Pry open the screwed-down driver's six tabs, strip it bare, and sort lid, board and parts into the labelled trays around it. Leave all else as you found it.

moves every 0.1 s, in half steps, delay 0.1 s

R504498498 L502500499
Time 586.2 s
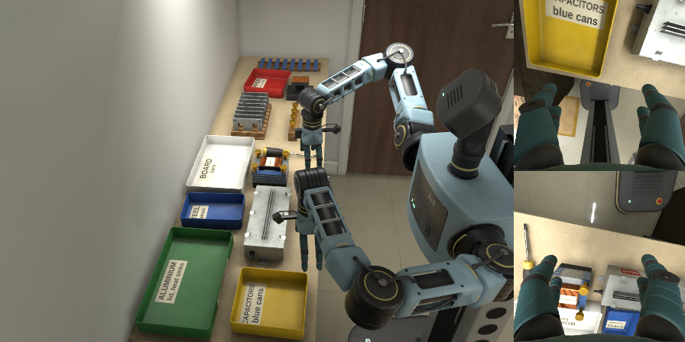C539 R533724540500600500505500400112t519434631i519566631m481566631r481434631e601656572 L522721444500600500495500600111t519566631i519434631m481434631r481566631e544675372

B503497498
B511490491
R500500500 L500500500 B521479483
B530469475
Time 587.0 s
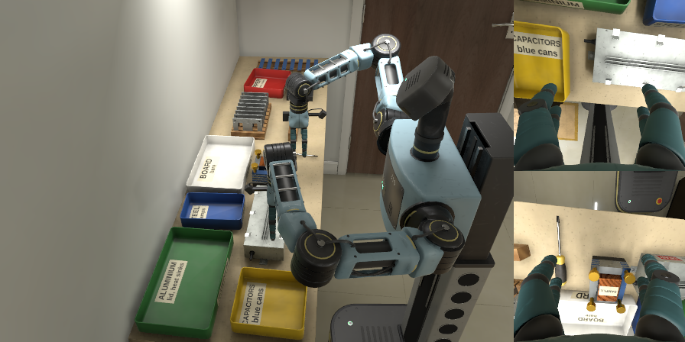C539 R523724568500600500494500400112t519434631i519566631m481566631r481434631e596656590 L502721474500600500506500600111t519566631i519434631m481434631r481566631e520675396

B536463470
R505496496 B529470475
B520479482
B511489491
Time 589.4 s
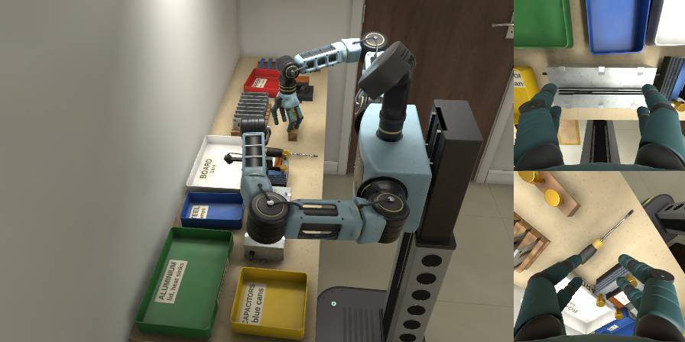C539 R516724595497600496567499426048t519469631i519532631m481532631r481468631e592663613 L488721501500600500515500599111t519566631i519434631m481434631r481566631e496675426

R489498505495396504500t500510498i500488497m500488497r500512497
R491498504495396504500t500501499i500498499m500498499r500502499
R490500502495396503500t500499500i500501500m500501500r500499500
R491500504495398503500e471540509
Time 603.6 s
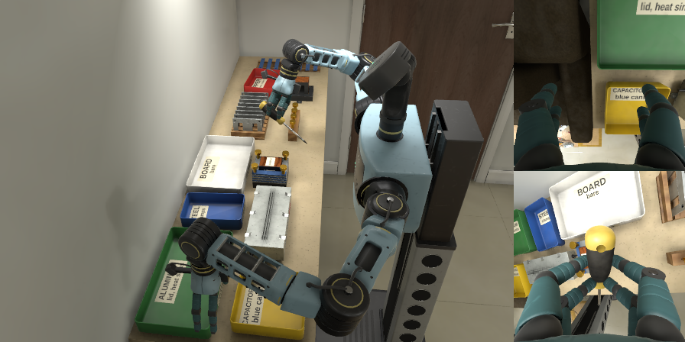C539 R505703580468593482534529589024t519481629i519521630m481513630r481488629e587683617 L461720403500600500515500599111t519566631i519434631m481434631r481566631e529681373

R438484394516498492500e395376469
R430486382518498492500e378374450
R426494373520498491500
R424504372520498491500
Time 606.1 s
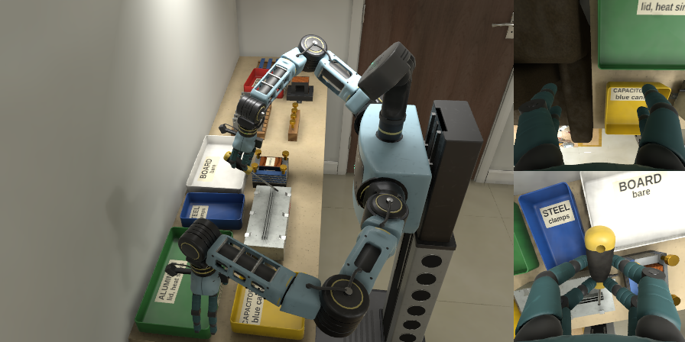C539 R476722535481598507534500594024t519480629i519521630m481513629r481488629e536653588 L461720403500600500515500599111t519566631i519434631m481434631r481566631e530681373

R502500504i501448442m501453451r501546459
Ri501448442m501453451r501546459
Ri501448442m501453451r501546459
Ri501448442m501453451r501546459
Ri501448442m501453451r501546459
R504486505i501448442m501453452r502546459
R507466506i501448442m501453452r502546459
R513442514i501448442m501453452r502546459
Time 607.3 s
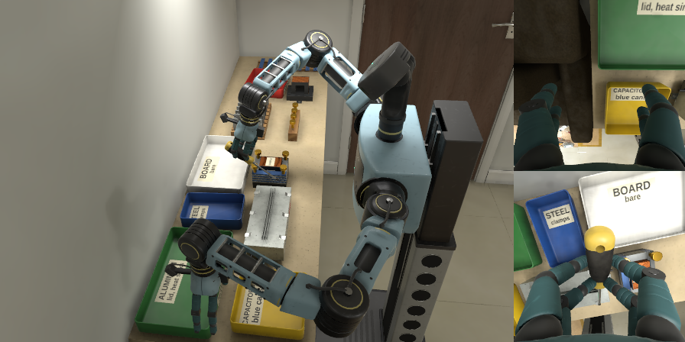C539 R478712539480598507534500594024t518480629i519520630m481513629r481488629e541650591 L461720403500600500515500599111t519566631i519434631m481434631r481566631e530681373

R567446601479500503500i501448442m501453452r502546459
R577462619475500503500i501448441m501453451r502546459
R585478632473500504500i501448441m501453451r502546459
R587494636472500502500i501448441m501453451r502546459
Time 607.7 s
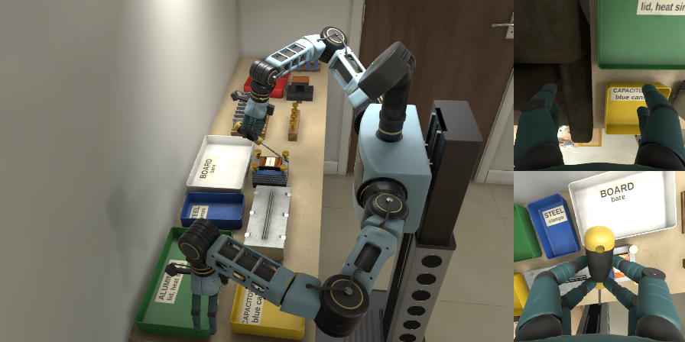C539 R487702552478598498534509594024t518480629i519520630m481513629r481488629e556654605 L461720403500600500515500599111t519566631i519434631m481434631r481566631e530681373

R586504634472500502500i501448441m501453451r502546459
R578512622475498503500i501448441m501453451r502546459
R570516609478498501500i501448441m501453451r502546459
R555514581485500500500i501448441m501453451r501546459
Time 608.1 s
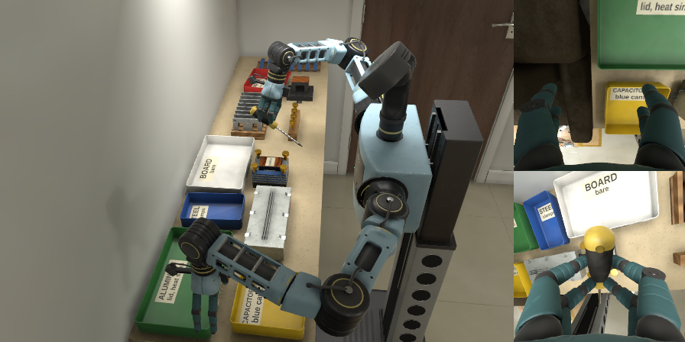C539 R500701572476596484533524591024t518480629i519520630m481513629r481488629e577671616 L461720403500600500515500599111t519566631i519434631m481434631r481566631e530681373

R536510549491500500500i501448441m501453451r501546459
Ri501448441m501453451r501546459
Ri501448441m501453451r501546459
Ri501448441m501453451r501546459
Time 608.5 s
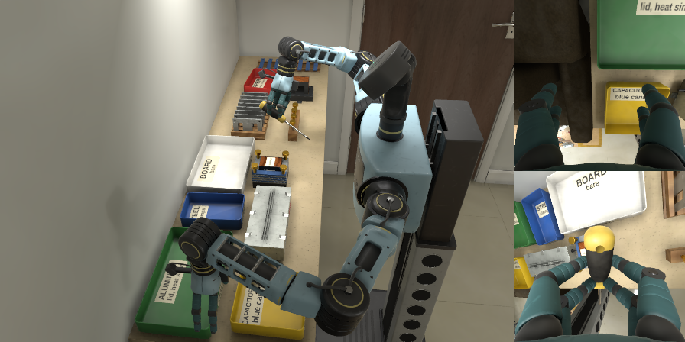C539 R506703582475594477533531589024t518480629i519520630m481513629r481488629e587682617 L461720403500600500515500599111t519566631i519434631m481434631r481566631e529681373

Ri501448441m501453451r501546459
Ri501448441m501453451r501546459
Ri501448441m501453452r501546460
Ri501448441m501453452r501546460
Ri501448441m501453452r501546460
Ri501448441m501453451r501546459
Ri501448441m501453451r501546459
Ri501448441m501453451r501546459
Ri501448441m501453452r501546460
Ri501448441m501453452r501546460
Ri501448441m501453452r501546460e496498502
Ri501448441m501453452r501546459e496498502
Ri501448441m501453452r501546459e498500501
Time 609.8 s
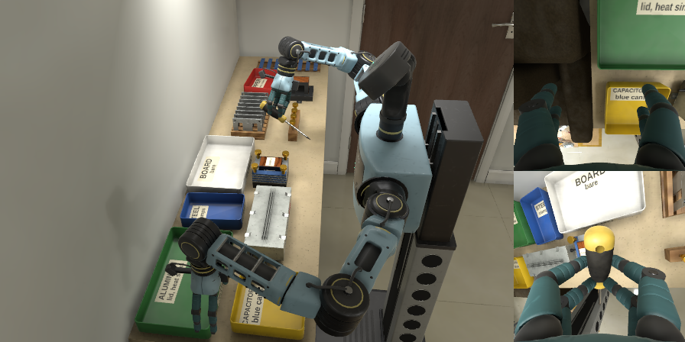C539 R507703583476594477533530589024t518480629i519520630m481513629r481488629e587682617 L461720403500600500515500599111t519566631i519434631m481434631r481566631e529681373

Ri501448441m501453452r501546460e497498499
Ri501448441m501453452r501546460e498498501
Ri501448441m501453452r501546460e499498498
Ri501448441m501453452r501546460e498498501
Ri501448441m501453452r501546460e498498501
Ri501448441m501453452r501546460e498498501
Ri501448441m501453452r501546460e498498501
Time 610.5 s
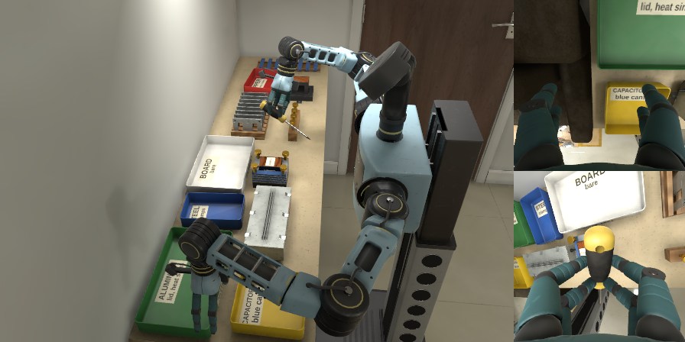C539 R507703583476594477533530589024t518480629i519520630m481513629r481488629e587682617 L461720403500600500515500599111t519566631i519434631m481434631r481566631e529681373

Ri501448441m501453452r501546460e497498499
Ri501448441m501453452r501546460e497498499
Ri501448441m501453452r501546460e498498501
Ri501448441m501453452r501546460e498498501
Rm501453452r501546460e498498501
Rm501453452r501546460e497498499
Rm501453452r501546460
Rm501453452r501546460
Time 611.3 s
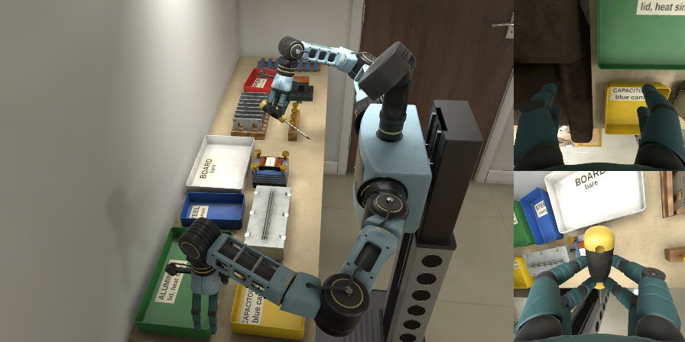C539 R507703583476594477533530589024t518480629i519520630m481513629r481488629e587682617 L461720403500600500515500599111t519566631i519434631m481434631r481566631e529681373

Rm501453452r501546460
R503498501m501453452r501546460
R504500505500502500500
R506500508502506499500
R509502514502508499500
R511504515504510498500
R512506516504512498500
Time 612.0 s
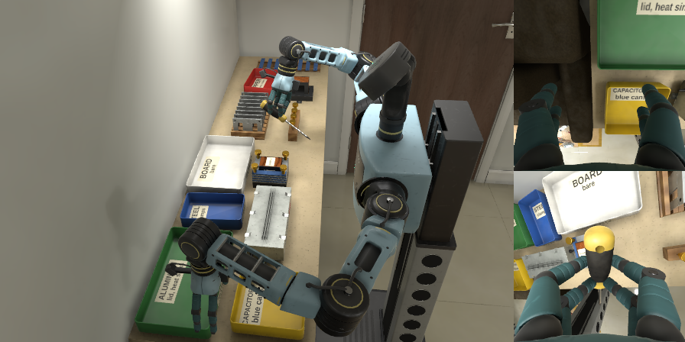C539 R507703584476594478535530589024t518480629i519520630m481513629r481488629e587683617 L461720403500600500515500599111t519566631i519434631m481434631r481566631e529681373

R512508516505514497500
R512510512505514497500
R510512507505512497500
R505512497505508497500
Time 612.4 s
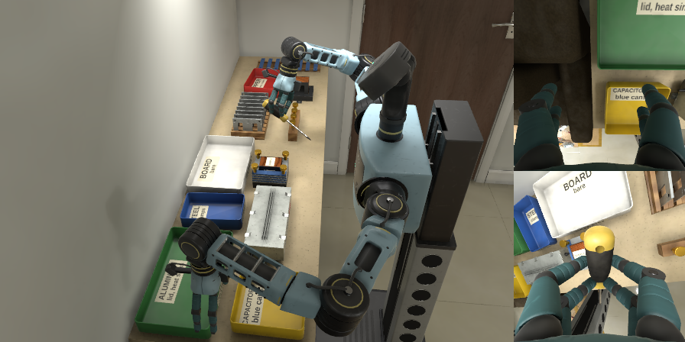C539 R509705587475595482542527587024t518480629i519520630m481513629r481488629e588685617 L461720403500600500515500599111t519566631i519434631m481434631r481566631e529681373

R499510487507506497500
R493508481e486484502
R493506479505500497500e482478499
R492502477e483478501
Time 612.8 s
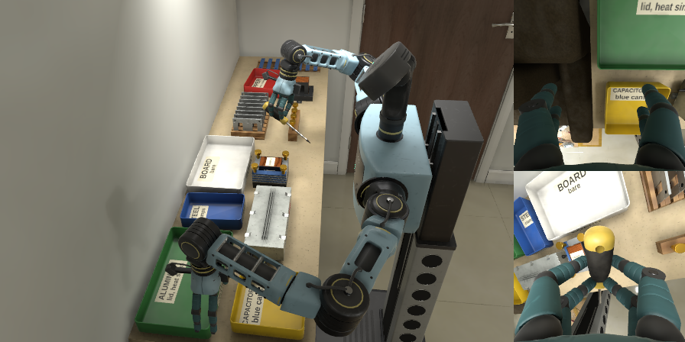C539 R508707585476596486545523586024t518480629i519520630m481513629r481488629e588684617 L461720403500600500515500599111t519566631i519434631m481434631r481566631e529681373

R489500472504496498500
R486496460505494497500e475444494
R480490447507490497500
R475480441508488498500
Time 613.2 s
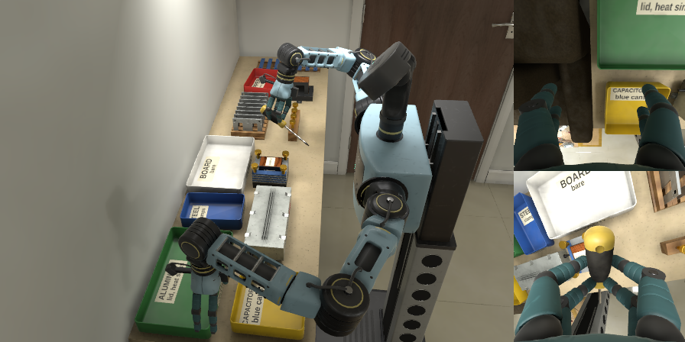C539 R506707580478597488543521588024t518480629i519520630m481513629r481488629e585680617 L461720403500600500515500599111t519566631i519434631m481434631r481566631e529681373

R478476442507488497500
R480472447505488497500
R484474455505488497500
R488476464
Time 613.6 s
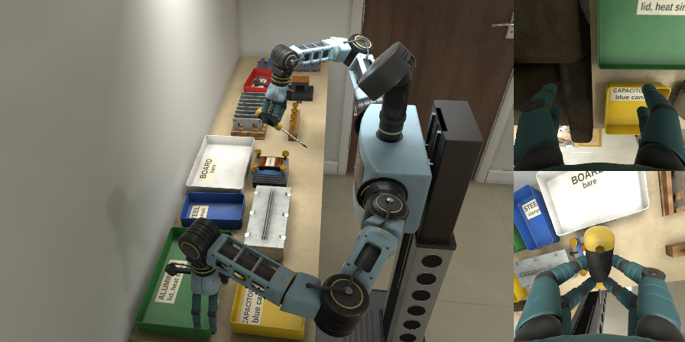C539 R502704572481598491538516591024t518480629i519520630m481513629r481488629e579666615 L461720403500600500515500599111t519566631i519434631m481434631r481566631e529681373

R492480473504492500500
R494484483
R498488490
hold
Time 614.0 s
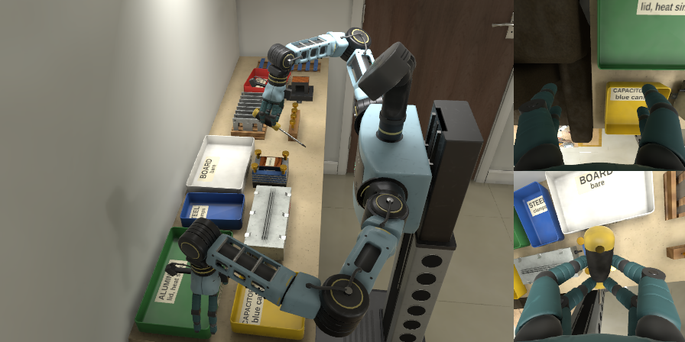C539 R500701567481598493534514593024t518480629i519520630m481513629r481488629e575659612 L461720403500600500515500599111t519566631i519434631m481434631r481566631e529681373

hold
hold
hold
R509504514490500502500
R513512529480500505500
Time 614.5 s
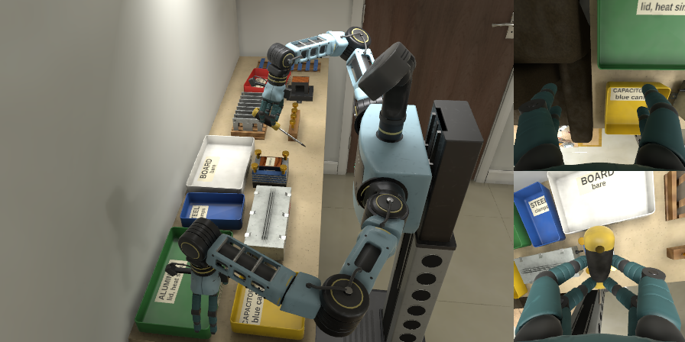C539 R500700567481598492534514593024t518480629i519520630m481513629r481488629e575658611 L461720403500600500515500599111t519566631i519434631m481434631r481566631e529681373

R520522544469500510500
R522530554462502513500
R525540559458502513500
R526546556459502512500
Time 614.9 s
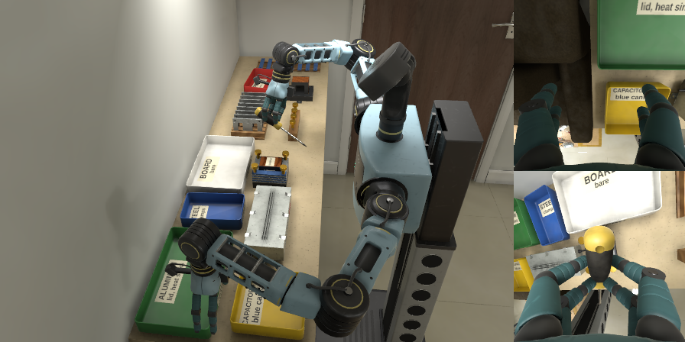C539 R503704573476594477533530589024t518480629i519520630m481513629r481488629e581671616 L461720403500600500515500599111t519566631i519434631m481434631r481566631e529681373

R523548551463500510500
R521544541469500510500
R514530526
R509518514
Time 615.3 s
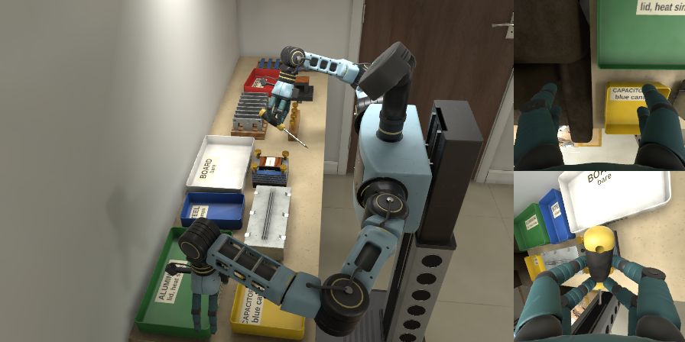C539 R506710581470586459531550581024t518480629i519520630m481513629r481488629e590693616 L461720403500600500515500599111t519566631i519434631m481434631r481566631e529681373

R504506505496500502500
R503502501
hold
hold
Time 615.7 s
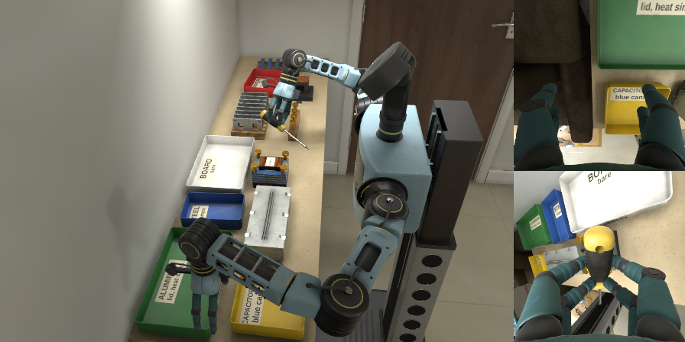C539 R506712582469585457530552580024t518480629i519520630m481513629r481488629e592699615 L461720403500600500515500599111t519566631i519434631m481434631r481566631e529681373

hold
Re493510499
R503498501e482528495
Re473548490
Re459564483
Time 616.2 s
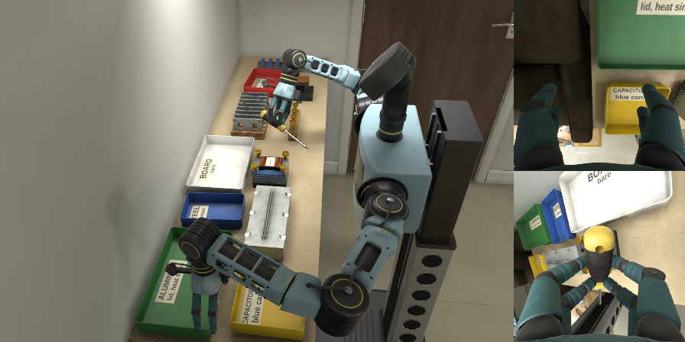C539 R506712582469585457530552580024t518480629i519520630m481513629r481488629e591700615 L461720403500600500515500599111t519566631i519434631m481434631r481566631e529682373

Re450576477
Re437582469
Re429584460
Re430576457
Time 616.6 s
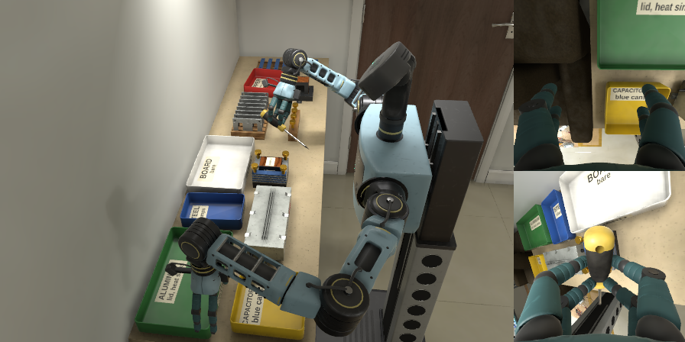C539 R507712582469584457530552580024t518480629i519520630m481513629r481488629e585711612 L461720403500600500515500599111t519566631i519434631m481434631r481566631e529681373

hold
hold
hold
R502498499
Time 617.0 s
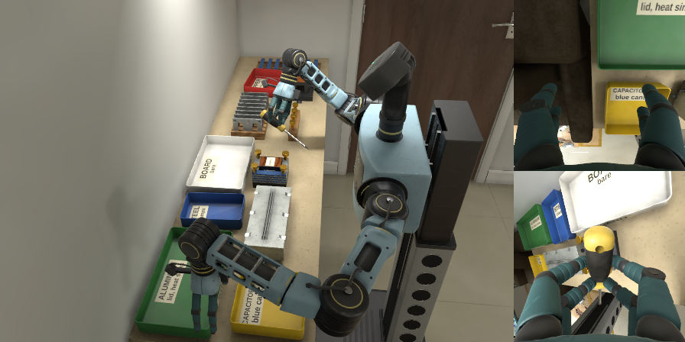C539 R506712582469584456530552580024t518480629i519520630m481513629r481488629e576721607 L461720403500600500515500599111t519566631i519434631m481434631r481566631e529681373

hold
hold
hold
R492492488
